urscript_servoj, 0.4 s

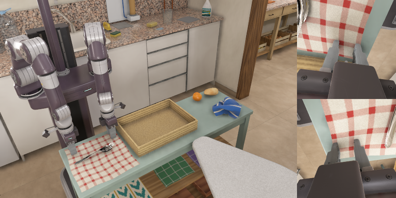R joints -14 23 46 102 -1 10 -75, 350 -117 15, -1 0 -100, 100 0 -1, 32. L joints -19 27 41 102 0 10 -71, 355 88 13, 0 0 -100, -100 1 0, 32. Torso joints 755. Base. Camera 1292 -233 844, -72 43 -55, 54 84 -5
servoj([-0.2439, 0.3958, 0.8069, 1.7788, -0.0088, 0.1660, -1.3141]) # right
rq_move(169) # right
servoj([-0.3296, 0.4656, 0.7232, 1.7809, -0.0079, 0.1757, -1.2463]) # left
rq_move(168) # left
set_torso([0.755])
set_base([0.000, 0.000, 0.0000])

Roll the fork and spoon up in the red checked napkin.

servoj([-0.2442, 0.4058, 0.8081, 1.7708, -0.0082, 0.1634, -1.3146]) # right
servoj([-0.3299, 0.4731, 0.7241, 1.7764, -0.0026, 0.1779, -1.2536]) # left
set_base([0.000, 0.000, -0.0002])
